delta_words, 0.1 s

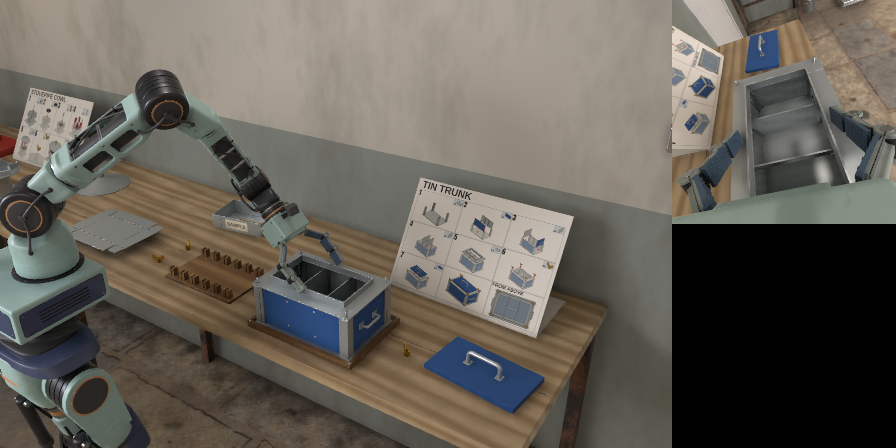R -53 830 1356, 58 71 -40, -58 1 -82, 138. Base. Camera 972, -1 45 89, 100 3 0

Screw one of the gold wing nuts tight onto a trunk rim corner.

R left 1 up 24 away 1 ccw 1 B500500500
